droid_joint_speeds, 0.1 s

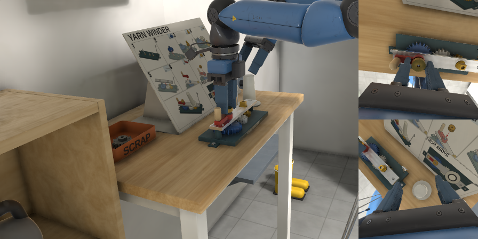R joints 2 -2 100 28 -79 123, 501 -127 122, 33 45 -83, 81 -59 1, 74. L joints -14 4 92 0 -96 -168, 454 120 77, 1 -1 -100, -4 -100 1, 36. Torso joints 817. Base. Camera 79 903 357, 52 -79 -33, -85 -53 -8

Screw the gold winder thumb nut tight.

[0.00, 0.00, 0.00, 0.00, 0.00, 0.00, 0.21, -0.02, 0.01, -0.03, 0.00, 0.00, 0.36, 0.55, 0.000, 0.000, 0.000, 0.00]
